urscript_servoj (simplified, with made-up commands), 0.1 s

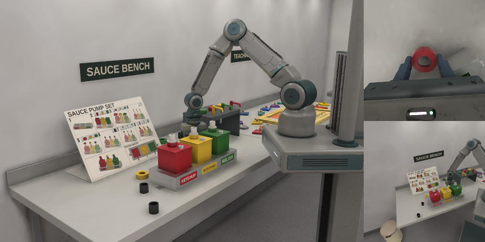R joints 43 46 29 117 -46 28 -87, 476 -148 41, 0 0 -100, -96 -29 0, 51. Torso joints 568. Base. Camera 508 1374 564, 1 -97 -25, -100 -1 -1
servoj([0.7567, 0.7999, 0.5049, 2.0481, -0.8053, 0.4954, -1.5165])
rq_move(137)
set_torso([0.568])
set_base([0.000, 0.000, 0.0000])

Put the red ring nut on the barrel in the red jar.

servoj([0.7394, 0.7432, 0.5695, 1.9923, -0.6810, 0.6102, -1.4458])
rq_move(156)
set_base([0.000, 0.000, -0.0001])
